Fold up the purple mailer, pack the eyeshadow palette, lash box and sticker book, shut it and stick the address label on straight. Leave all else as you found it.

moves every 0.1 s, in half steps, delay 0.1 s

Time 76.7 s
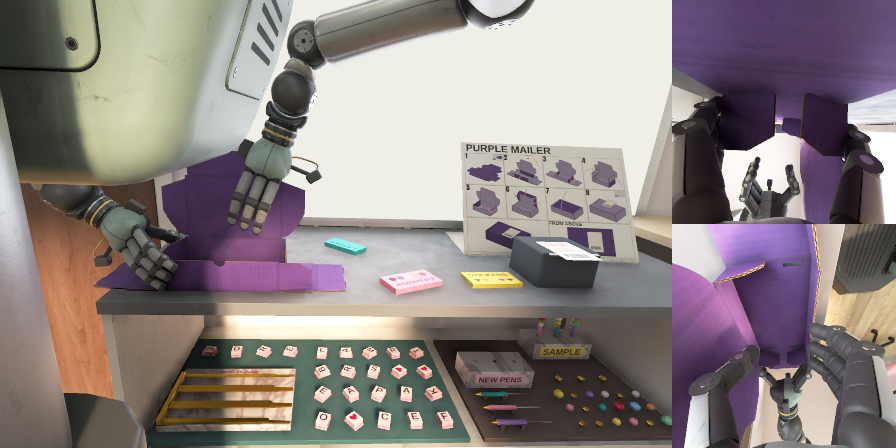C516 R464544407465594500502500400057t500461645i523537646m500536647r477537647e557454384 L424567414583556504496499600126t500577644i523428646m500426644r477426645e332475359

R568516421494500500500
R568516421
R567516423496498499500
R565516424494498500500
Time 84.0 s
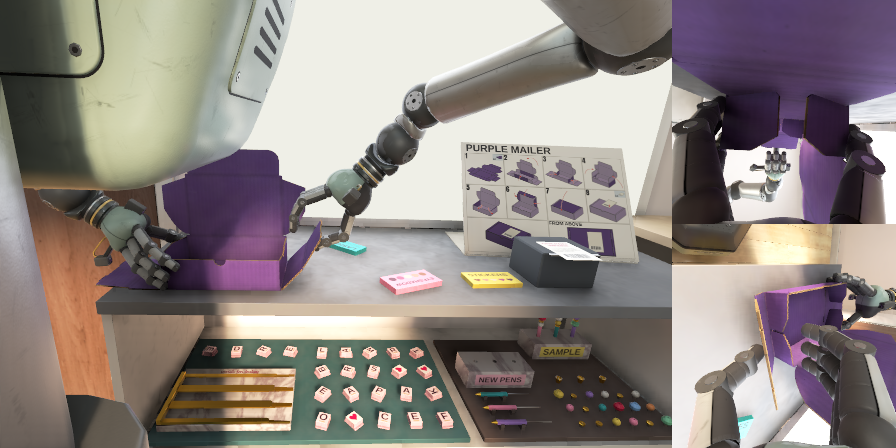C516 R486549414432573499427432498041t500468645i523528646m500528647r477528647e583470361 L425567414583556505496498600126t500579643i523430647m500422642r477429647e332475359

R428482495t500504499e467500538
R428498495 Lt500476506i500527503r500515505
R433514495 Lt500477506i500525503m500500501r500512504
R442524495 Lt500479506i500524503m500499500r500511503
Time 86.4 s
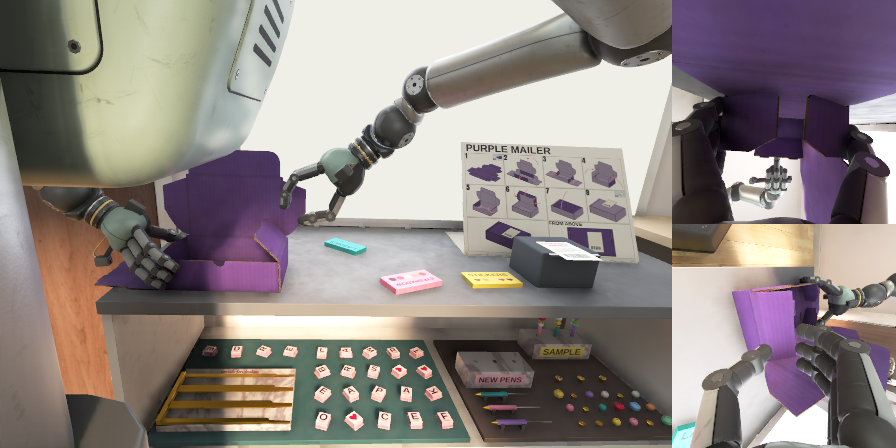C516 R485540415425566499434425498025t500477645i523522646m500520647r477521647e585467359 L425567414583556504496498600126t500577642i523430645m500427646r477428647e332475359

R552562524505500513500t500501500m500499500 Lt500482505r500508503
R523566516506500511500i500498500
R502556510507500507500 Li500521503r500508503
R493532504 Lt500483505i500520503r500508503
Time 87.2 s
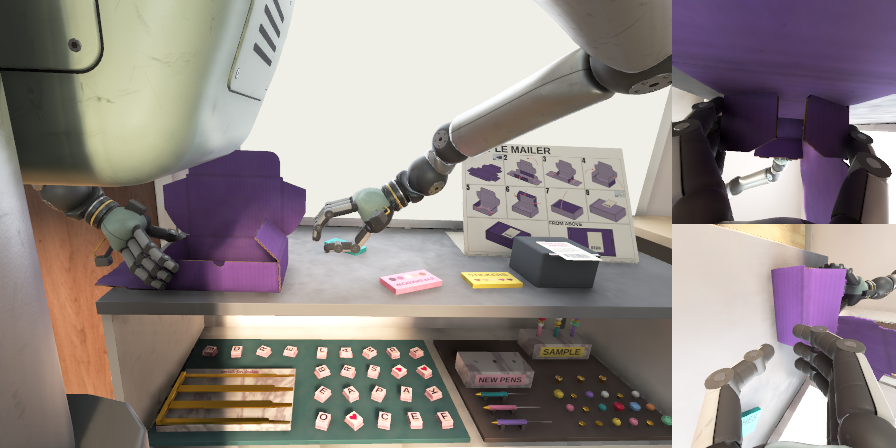C516 R496556421418557501443418494021t500479645i523519646m500519647r477519647e584475357 L425567414583556504496498600126t500577642i523430645m500427645r477427646e332475359

Lt500484505i500521504
R490500499 Lt500483505i500522504m500503501r500509503
R470506500 Lt500481506i500524504m500506502r500510504
R448510500
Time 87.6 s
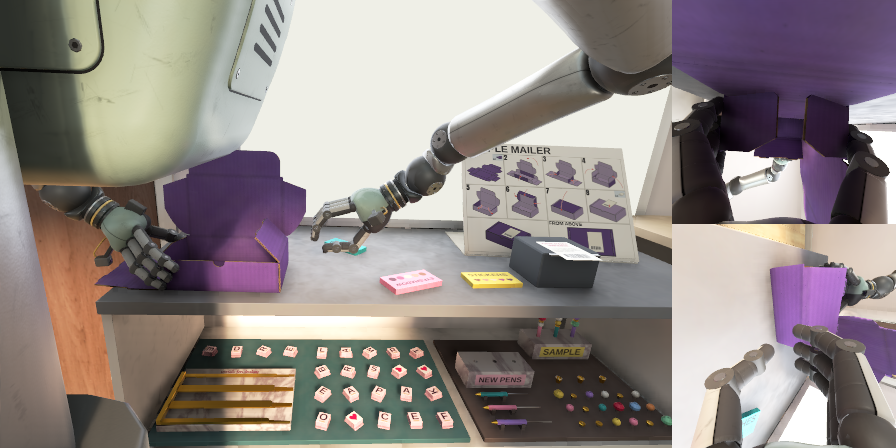C516 R494556421418557501443418494021t500479645i523519646m500519647r477519647e584476358 L425567414583556504496498600126t500577642i523430645m500427646r477427646e332475359

R436510501
R438506499500500506500
R445500498500500514500
R459502497498500520500e482524511
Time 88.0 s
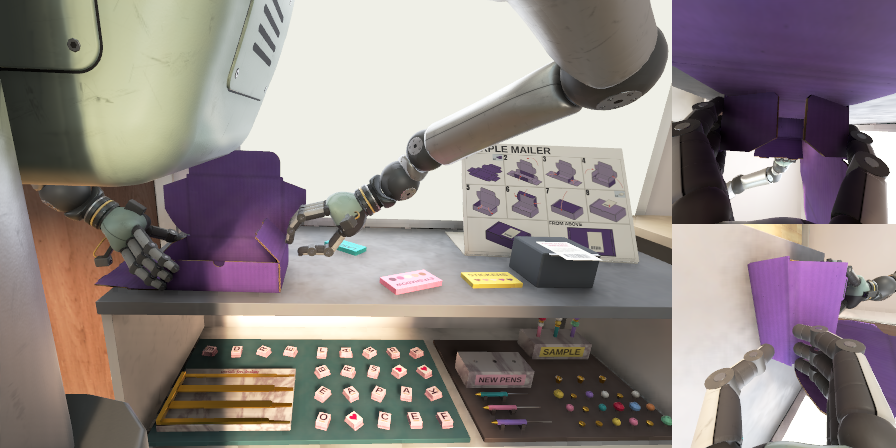C516 R481558422416555501445417494021t500479645i523519646m500519647r477519647e579480362 L425567414583556504496498600126t500577642i523430645m500427646r477426647e332475359

R480510498498500517500
R494520497498498511500i500501501m500501500
R500522497
R498522496
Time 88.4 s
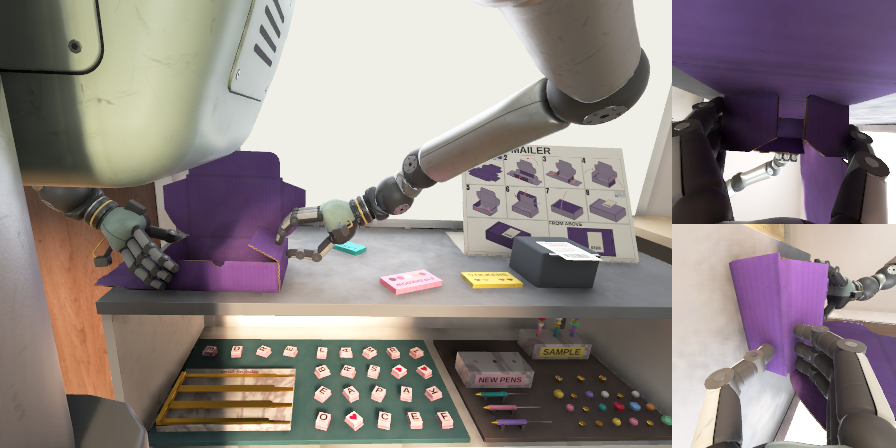C516 R478560422411545499455411495023t500479645i523521647m500520647r477520647e577484364 L425567414583556504496499600126t500577642i523430645m500427646r477427647e332475359

R498520496
R498514496500502494500i500496500r500498500
R497510494500502489500i500495499m500496499r500497499
R494506495501502479500i500493499m500495499r500496499
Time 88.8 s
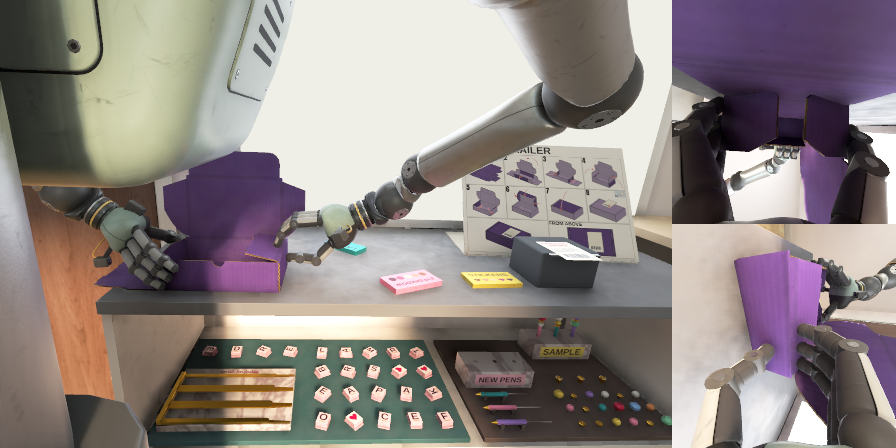C516 R477562422411546499454411495025t500479645i523523647m500522647r477522647e576485364 L424567414583556504495500600126t500577642i523430645m500427646r477427647e332476359

R493502493503502470500m500494499
R491500495506502464500i500493499r500496499
R490502493506502462500i500492499m500495500
R490506493506502459500r500498500
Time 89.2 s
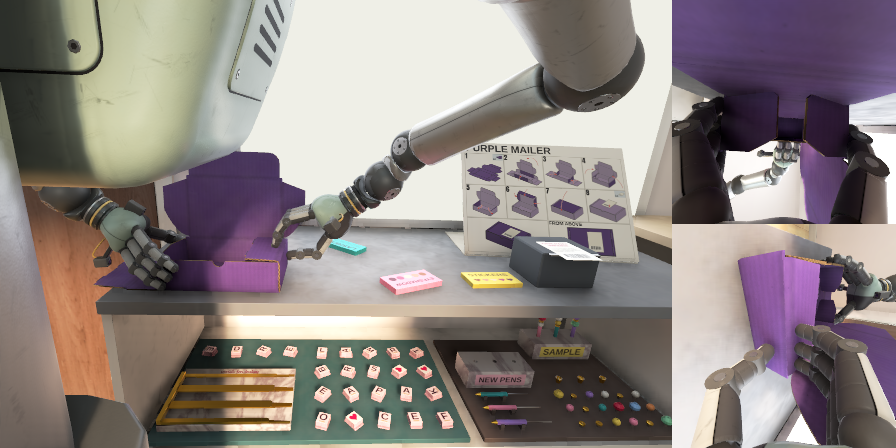C516 R476561422422563502437422494022t500479645i523521647m500519646r477518646e576480366 L424567414583556504495500600126t500577642i523430645m500427646r477426647e332476359

R490508493506502459500i500493499
R493510493506502459500i500493499
R494514495506504459500e458472542
R494516495507504460500r500501500
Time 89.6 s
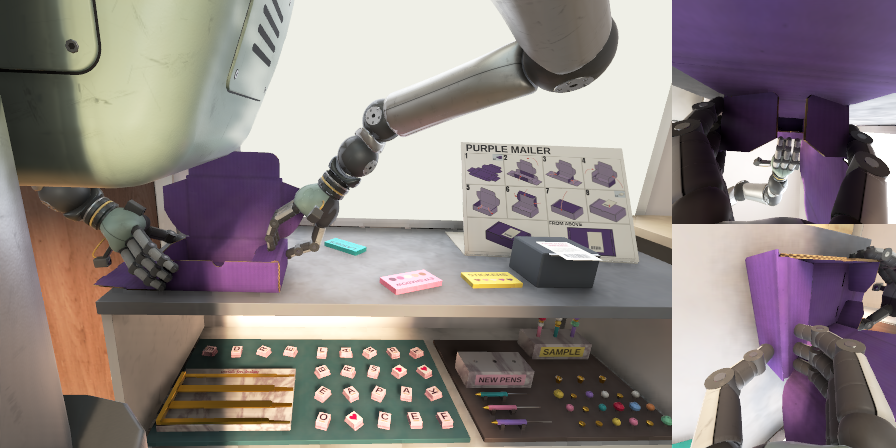C516 R475561422442581506418443493021t500479645i523520647m500518647r477517646e572474372 L424567414583556504495500600126t500577642i523430645m500427646r477426647e332476359

R494518495508504459500 Li500525504r500510503
R494520495507504457500i500494499r500502500
R497522494506504459500m500499499
R497520497506504462500 Lr500509503
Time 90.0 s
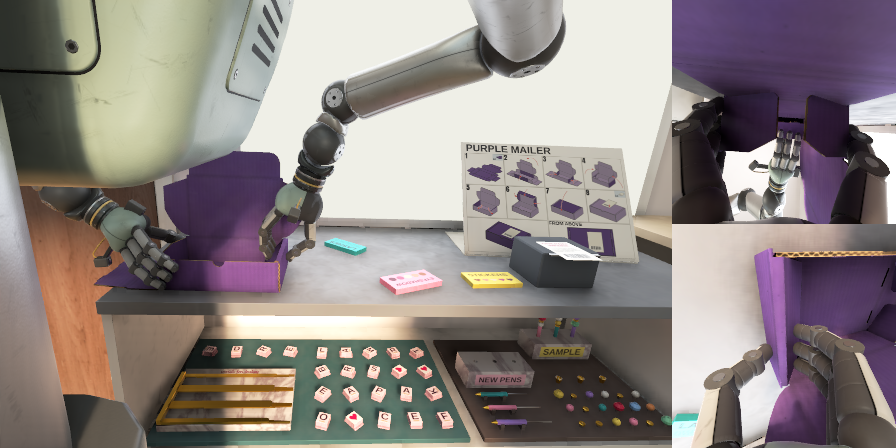C516 R473564421471595512404472494022t500478645i523518647m500518647r477519646e557469383 L425567414583556504496500600126t500577642i523430645m500427646r477427646e332476359

R497520497504504463500 Li500524504r500508503
R499518499502504466500
R500516500502504472500t500503499i500496499
R501514499502502477500m500501500
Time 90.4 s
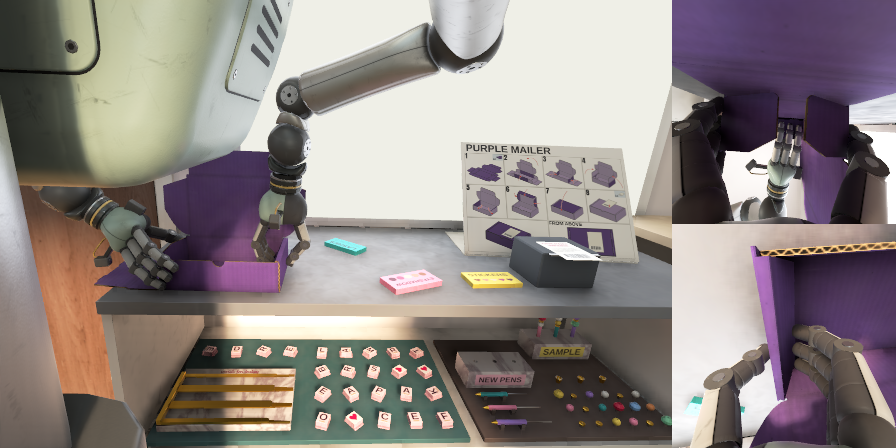C516 R472567421492599513400492497022t500478645i523517646m500517646r477519646e545467389 L425567414583556504496499600126t500577642i523430645m500427646r477427646e332475359

R503508497502500486500i500497499
R504502498i500498500m500502501
Rt500504500
Ri500499500
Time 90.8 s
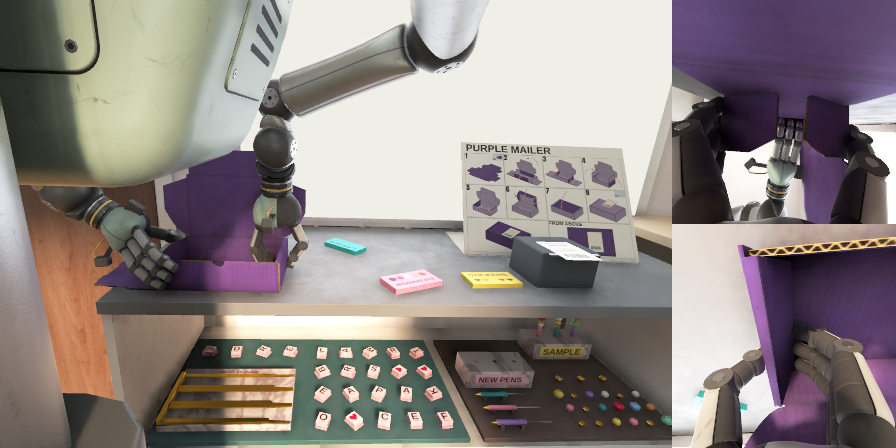C516 R472569421500599514400500497022t500478645i523517646m500519646r477519646e537467392 L425567414583556504496499600126t500577642i523430645m500427646r477427646e332475359

R504500498500500500500t500501500i500499500m500498500r500498500
R504502498t500500499i500500501m500495500r500496500
R507502498i500499500m500495500r500496500
R508502500i500499500m500499500r500496501e499492501
R511500500r500495500e503494500
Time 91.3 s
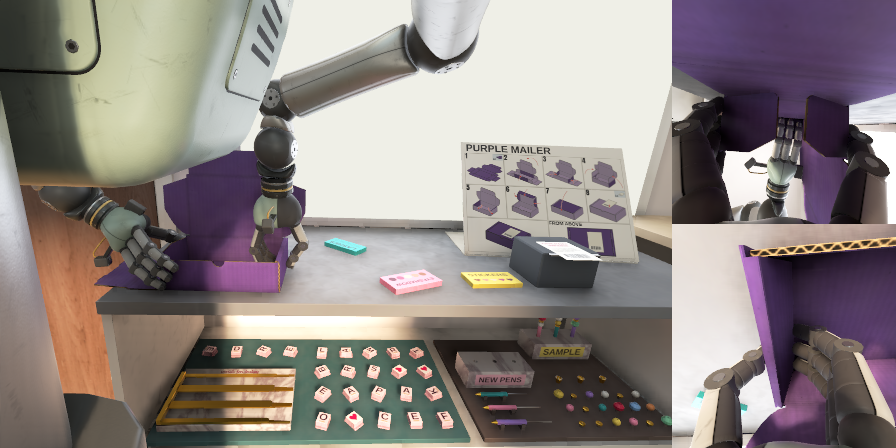C516 R473569421500599514400500497020t500478645i523518647m500517647r477516647e537467392 L425567414583556504496499600126t500577642i523430645m500427646r477427646e332475359

Rt500503499i500497499m500497499r500499499
R510500498t500512496i500492497m500491497r500494497
Rt500521491i500487495m500487495r500489495
Rt500522490i500486495m500486495r500487495
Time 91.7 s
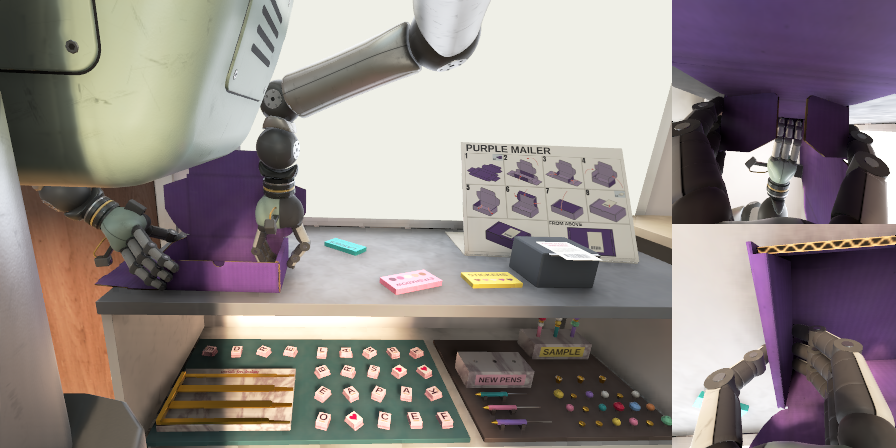C516 R474569421500599514400500497016t500482644i523516646m500515647r477515646e538467391 L425567414583556504496498600126t500577642i523430645m500427646r477427646e332475359

Rt500519491i500489496m500488495r500489496
Rt500517492m500490496
Rr500491497
Rm500489497
Ri500491497m500489496r500490496
R501498499
Lt500509496i500492498m500490496r500489495
Lt500511495i500487495m500485493r500485493
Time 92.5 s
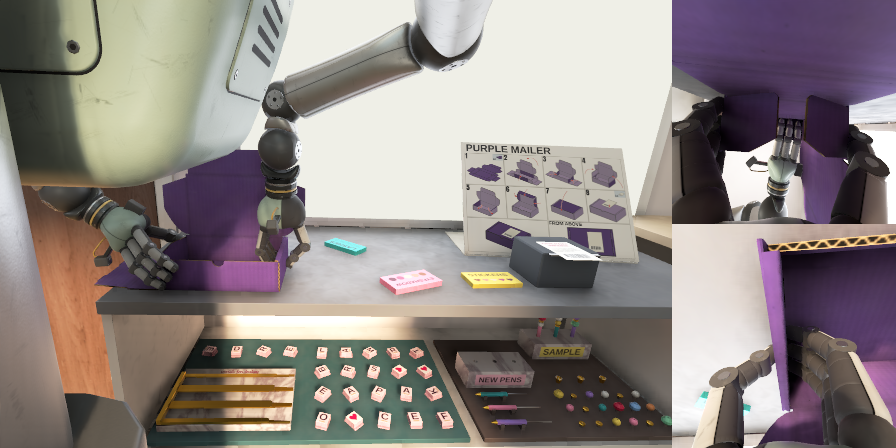C516 R475569421500599514400500497004t500488642i523510645m500509645r477509645e538467391 L424567414583556504496498600126t500577642i523430645m500427646r477427646e332475359

R501498499 Lt500512494i500485493m500485492r500485492
Lt500509494i500487493m500490494r500486491
Rt500518491 Lt500505497i500496499m500498499r500496498
Lt500501500i500502502m500501501r500502501
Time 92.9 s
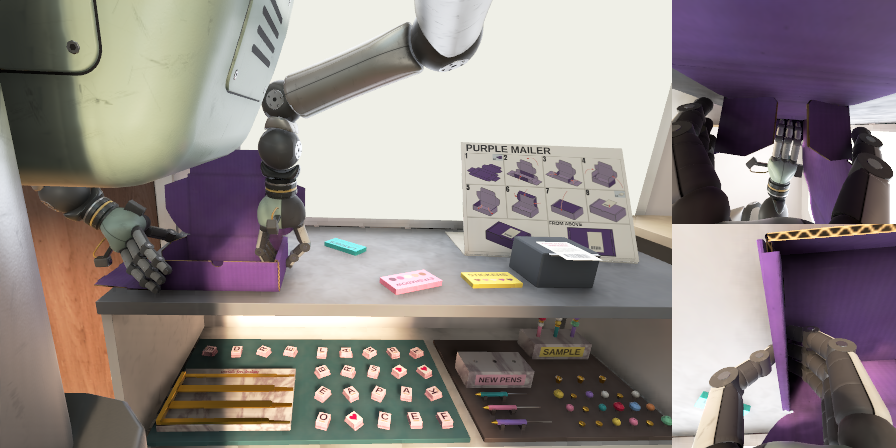C516 R474569421500599514400500497004t500488642i523510645m500509645r477509645e538467391 L424567414583556505496498600126t500588637i523415639m500412639r477410638e332475359

Lt500498502i500503503m500502502r500505504
Li500501502r500504503
Lt500498502m500501501
Li500498500m500501501
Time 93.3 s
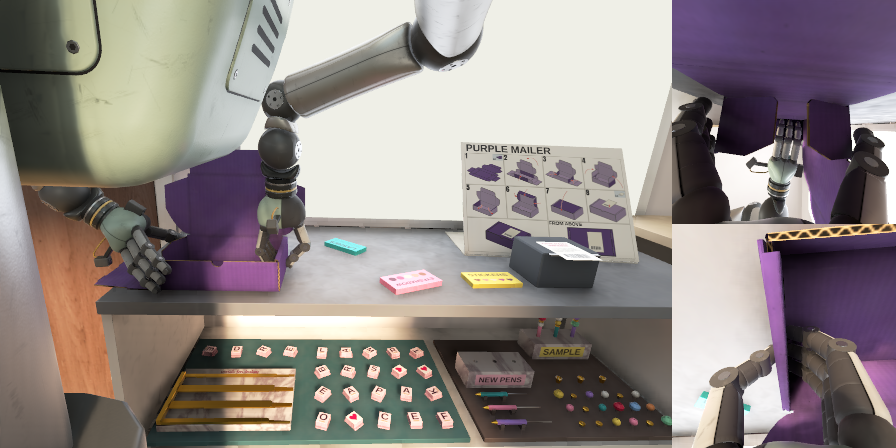C516 R474569421500599514400500497003t500488642i523510645m500509645r477509645e538467391 L425567414583556505496498600126t500589637i523415641m500413640r477412640e332475359

Lt500499501
hold
hold
L470498497
L438496494
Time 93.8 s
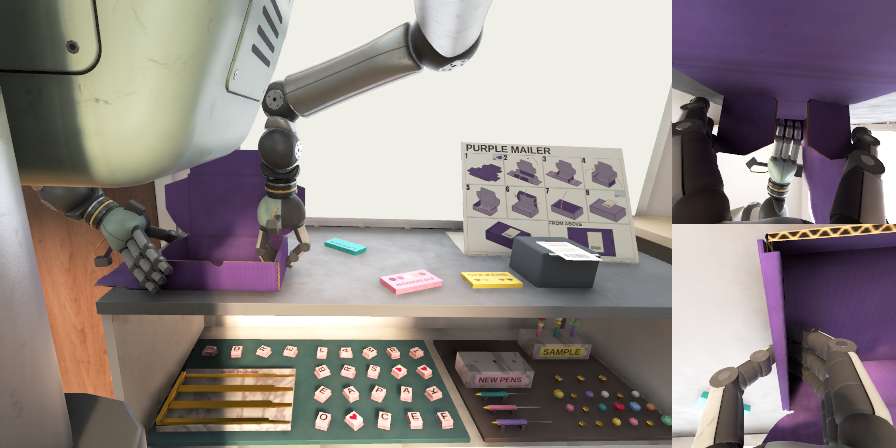C516 R475569421500599514400500497003t500488642i523510645m500509645r477509645e538467391 L424567414583556505496498600126t500588638i523413641m500413641r477413640e332475359

L418488489
L420478477499502499500e471474467
L453452451498502496500e463462452
L499432428497500494500
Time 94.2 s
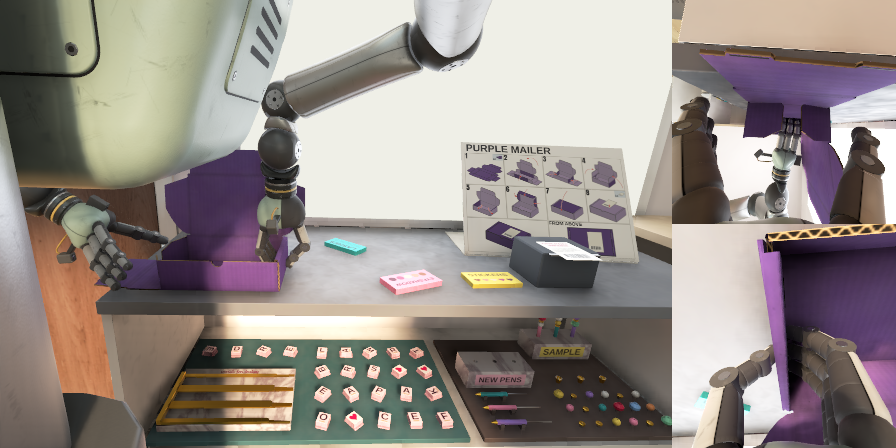C516 R474569421500599514400500497004t500488642i523510645m500509645r477509645e538467391 L407564410583556504496498600126t500588638i523413641m500413641r477413640e326471352

L548436422498496490500
L583456432501490484500
L606478448504484479500
L619494461503482476500
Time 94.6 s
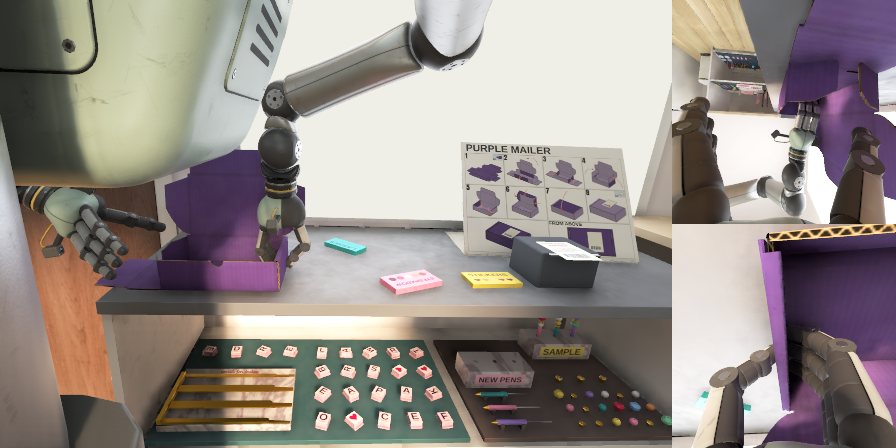C516 R475569421500599514400500497003t500488642i523510645m500509645r477509645e538467391 L419552395587548509491499600126t500588638i523413641m500413641r477413640e318468340

L625502466503480476500e527558533
L626502467505478474500e535566541
L625502466506478476500e548584539
L622504469504480479500e558592538
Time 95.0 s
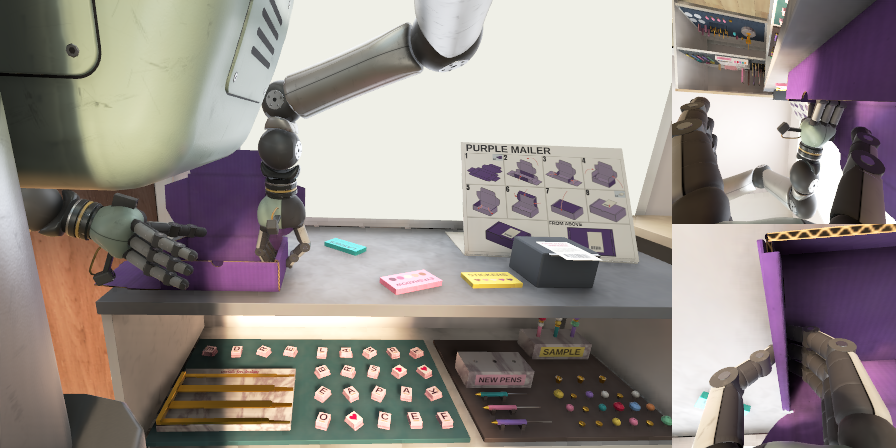C516 R474569421500599514400500497003t500488642i523510645m500509645r477509645e538467391 L446552388592531523476499597126t500588638i523413641m500414641r477413641e323480345

Ri500491497m500488495r500490496 L610506479504486484500e564584537
L599510488504490490500e566572537
L588510497
L582512500
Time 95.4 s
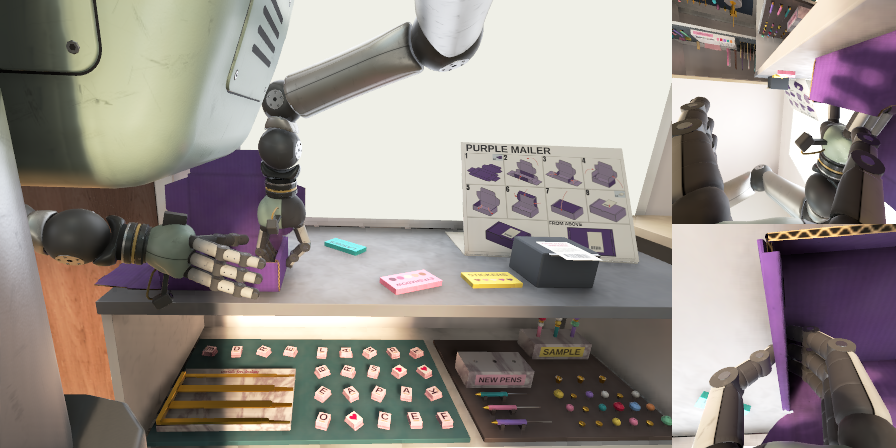C516 R475569421500599514400500497003t500488642i523510645m500509645r477509645e538467391 L468553385592521532467500594126t500588638i523413641m500414641r477413641e336497353

L574510503
L565510501
L538512500
L514514500
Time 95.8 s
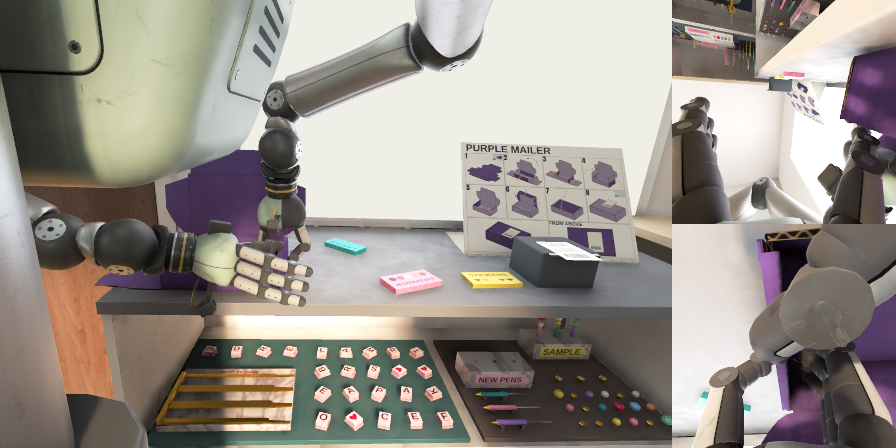C516 R475569421500599514400500497003t500488642i523510645m500509645r477509645e538467391 L484556385592521533467500594126t500588638i523413641m500414641r477413641e350507359

L501514499
L500514497
L500514497
L499516499t500499500
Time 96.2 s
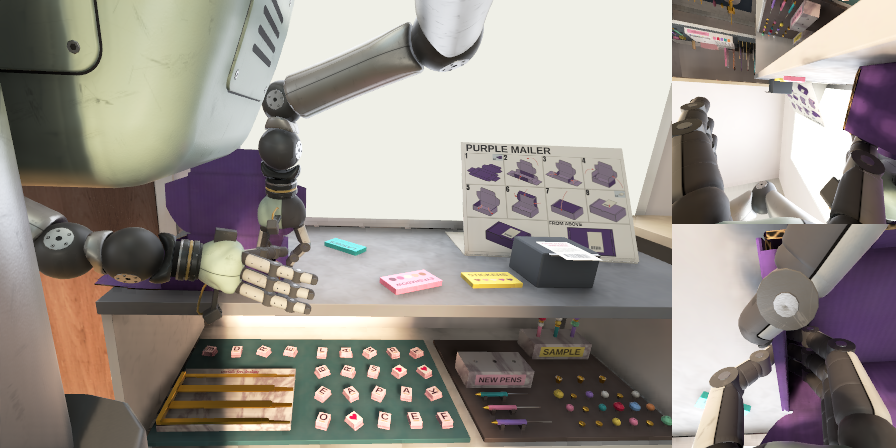C516 R475569421500599514400500497004t500488642i523510645m500509645r477509645e538467391 L484558385592520533467499594126t500588638i523413641m500414641r477413641e351508358

L497518497
L497520497
L497520497
Lt500500501e504502504
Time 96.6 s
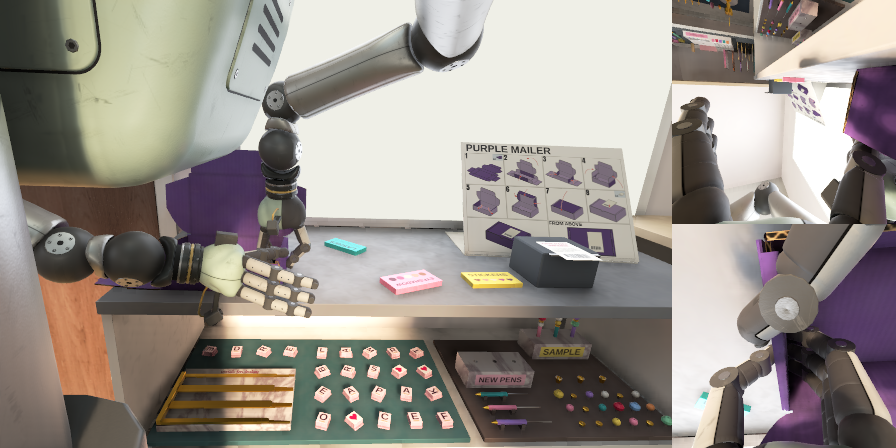C516 R475570421500599514400500497004t500488642i523510645m500509645r477509645e538467391 L484559386592520533467496594126t500587638i523413641m500414641r477413641e351509358

L496518496
hold
Lt500497502
L498516496489500498500t500496502
Lt500498501
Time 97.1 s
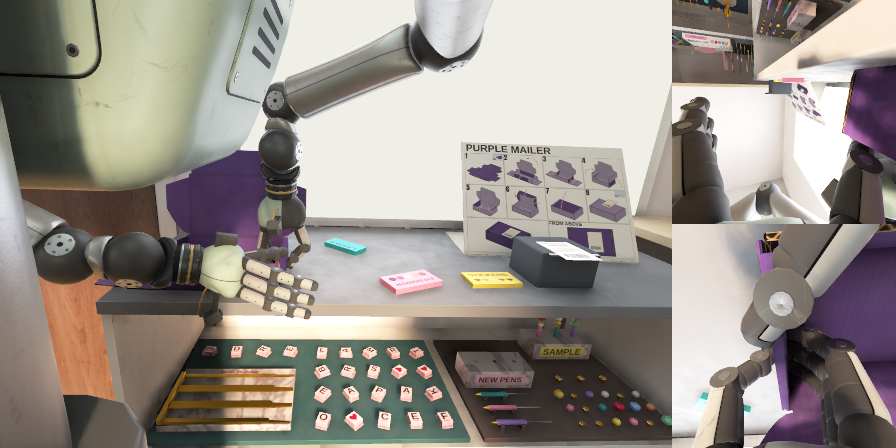C516 R475570421500599514400500497004t500488642i523510645m500509646r477509645e538467391 L484560386592520534467495594126t500588638i523413641m500414641r477413641e352508359

Lt500499500
Lt500499499
Rt500517492i500492497m500489495r500491496 Lt500500499
Rt500511496i500495499m500492497r500494498
Rt500507498i500497500m500494498r500496499 Lt500501500
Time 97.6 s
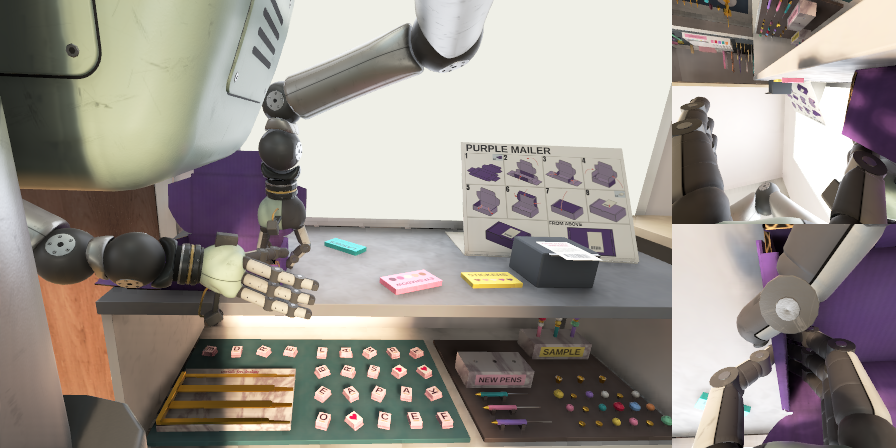C516 R475570421500599514400500497004t500488642i523510645m500509646r477509645e538467391 L484560386592520534467495594126t500587638i523413641m500414641r477413641e352509359

Rt500505499i500499500m500495498r500497499 L496516496t500500501
Rt500503499i500499500m500496498r500498499
Rt500502499i500500499
Rt500501500m500497499r500499500
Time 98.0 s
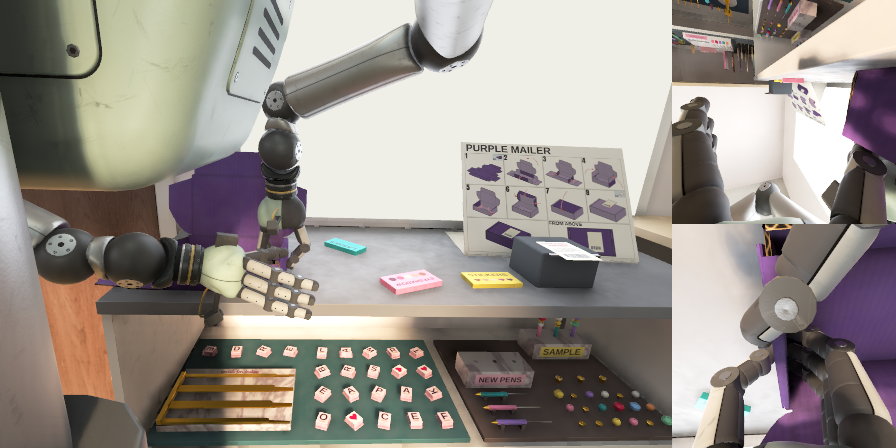C516 R475570421500599514400500497005t500487644i523511646m500510646r477510646e538467391 L484560386592520533467496594126t500589638i523413641m500414641r477413641e352509359

Ri500500499m500498500
Rt500501500i500500501m500499500r500499500
R500500500t500501500i500500501m500500499r500500499
Rt500500499i500500501m500501500r500501500
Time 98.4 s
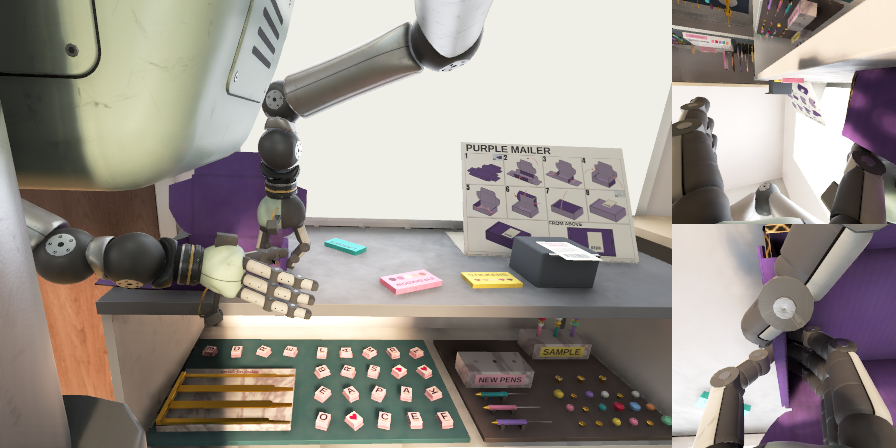C516 R475569421500599514400500497007t500485644i523511646m500510647r477510646e538467391 L484560386592520533467496594126t500589638i523413641m500414641r477413641e352509359

Rt500499500i500501500m500501500
Ri500502500m500501500r500502500
Rt500497500i500504500m500503500r500503500
R504494498504500507500t500493500i500507500m500507500r500507500
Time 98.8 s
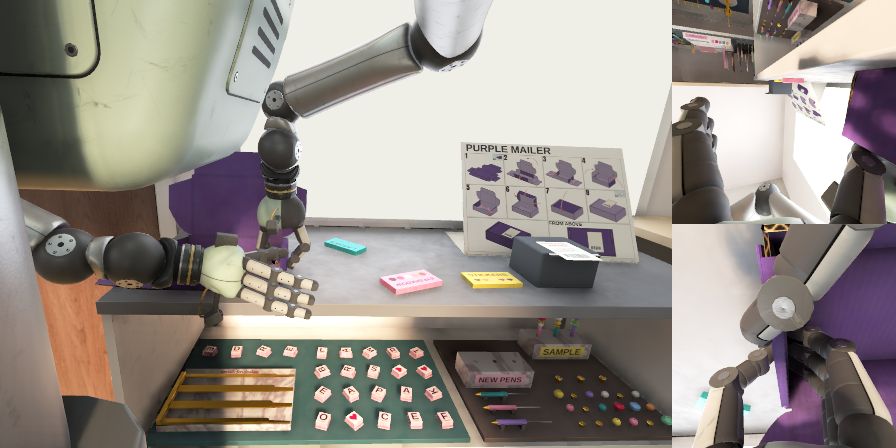C516 R474569421500599514400500497009t500485644i523513647m500512646r477512646e538467391 L484560386592520533467496594126t500589638i523413641m500414641r477413641e352509359

R507486498510498512500m500507500r500507500
R507476498513496515500t500496500
R504470498512494517500i500502500m500503500
R503466497512496517500
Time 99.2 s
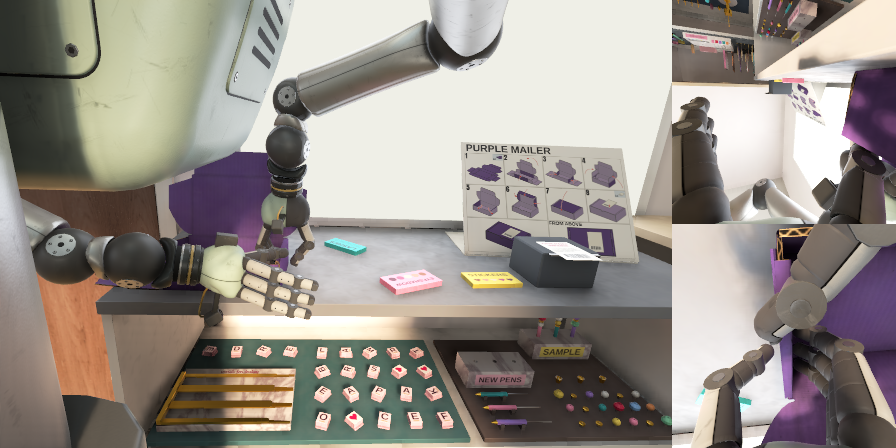C516 R475567422493598520400493496022t500479644i523519647m500518646r477518646e545466389 L484560386592520533467496594126t500588638i523413641m500414641r477413641e352509359

R501462496512496517500i500501500
R501458499513496515500
R501458499513496515500e547486476
R503464497512496517500
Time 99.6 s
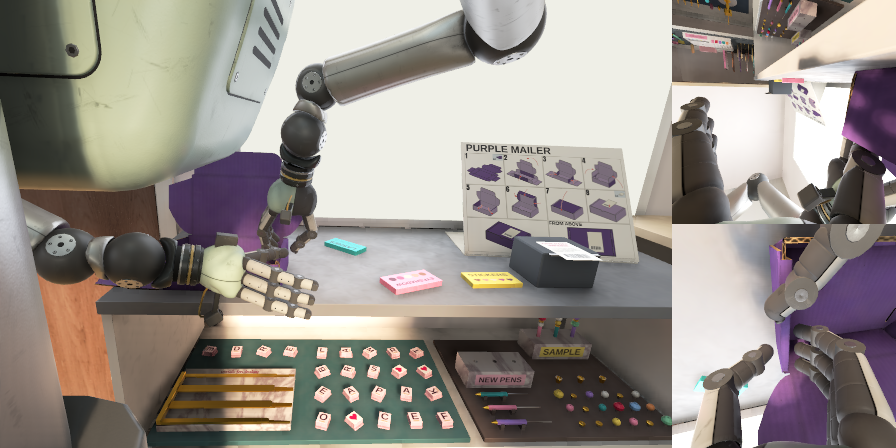C516 R475559421481594529402482491023t500479644i523520647m500520646r477519646e557465384 L484560386592520533467496594126t500588638i523413641m500414641r477413641e352509359

R504470498510496515500
R510484498507496510500
R517492499t500500501r500501501
R520500499
